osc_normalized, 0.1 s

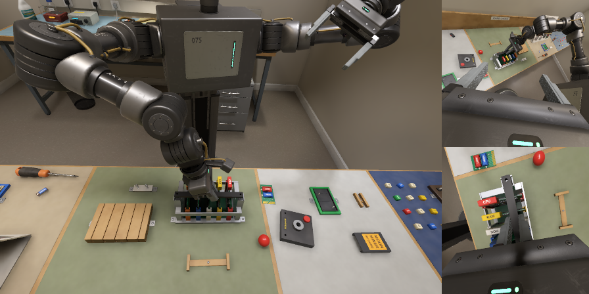R 570 -113 121, 10 36 -93, 97 -26 0, 15. L 452 199 471, 26 -77 -58, -79 -51 33, 110. Base. Camera 873 -222 639, -66 26 -71, 29 95 7

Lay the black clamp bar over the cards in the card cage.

[-0.001, -0.002, -0.010, 0.000, 0.000, 0.000, 1.00, 0.000, 0.000, 0.000, 0.000, 0.000, 0.000, -1.00, 0.000, 0.000, 0.000]
